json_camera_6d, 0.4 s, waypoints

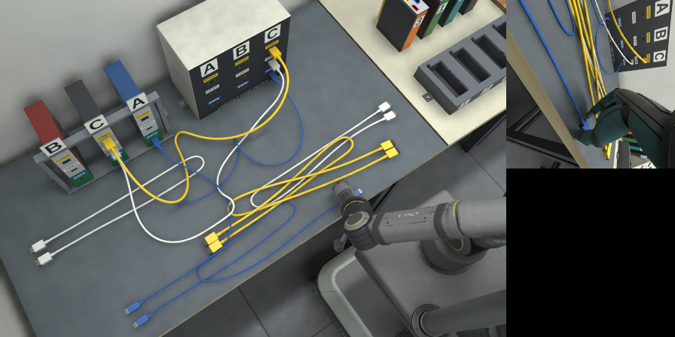R 241 69 1177, 43 9 90, -51 -80 33, 14, tips 13 20 104, 13 58 105, 6 36 62. Base. Camera 1127, 0 -38 -92
{"arm": {"position": [0.241, 0.069, 1.177], "rotation": [-0.746, 0.597, 0.295, -0.508, -0.797, 0.327], "gripper": 0.014, "thumb": [0.013, 0.020, 0.104], "index": [0.013, 0.058, 0.105], "middle": [0.006, 0.036, 0.062]}, "base": [0.000, 0.000, 0.000]}

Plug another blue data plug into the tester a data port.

{"arm": {"position": [0.242, 0.069, 1.179], "rotation": [-0.746, 0.597, 0.295, -0.508, -0.797, 0.327], "gripper": 0.007, "thumb": [0.012, 0.026, 0.104], "index": [0.013, 0.053, 0.105], "middle": [0.006, 0.037, 0.061]}, "base": [0.000, 0.000, 0.000]}
